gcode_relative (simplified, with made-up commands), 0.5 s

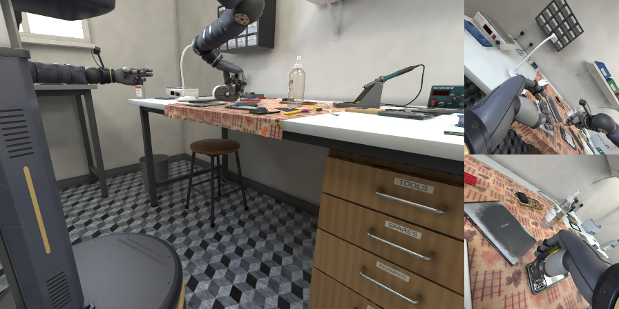R 591 -165 821, 12 -13 -98, 63 -76 18, 5, tips 15 36 124, 25 56 126, 7 55 125, -10 41 60, -21 40 54. L 471 229 904, 29 -96 0, -96 -29 0, 35, tips 15 -22 124, 24 -72 125, 6 -72 125, -10 -40 66, -22 -39 59. Base. Camera -283 -670 856, 82 49 -29, 52 -86 0

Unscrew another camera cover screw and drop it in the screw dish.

T1 G91 G1 X0.4 Y0.4 Z0.3 A0.1 B-0.1 C-4.1 S0.0
T1 M100 (thumb) 0.0 -0.5 0.1
T1 M100 (index) -0.1 -0.3 -0.2
T1 M100 (ring) 0.1 -0.9 2.2
T1 M100 (little) -0.6 -0.1 2.0
T2 G91 G1 X0.0 Y0.0 Z0.0 A0.0 B0.0 C0.0 S34.6
